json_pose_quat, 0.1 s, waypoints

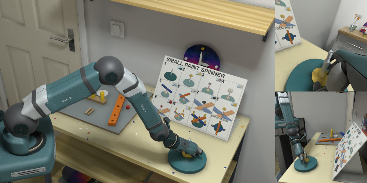R 703 4 36, 24 37 -90, 84 -54 0, 27, tips 17 18 107, 16 76 108, 6 45 63. Camera 171 -995 1135, 23 78 -57, 96 -27 2
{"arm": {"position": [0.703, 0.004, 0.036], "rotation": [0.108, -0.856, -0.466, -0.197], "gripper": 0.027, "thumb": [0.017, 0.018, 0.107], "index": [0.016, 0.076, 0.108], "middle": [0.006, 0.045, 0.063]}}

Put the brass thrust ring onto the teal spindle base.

{"arm": {"position": [0.703, 0.003, 0.036], "rotation": [0.108, -0.855, -0.468, -0.197], "gripper": 0.012, "thumb": [0.016, 0.023, 0.106], "index": [0.017, 0.070, 0.106]}}
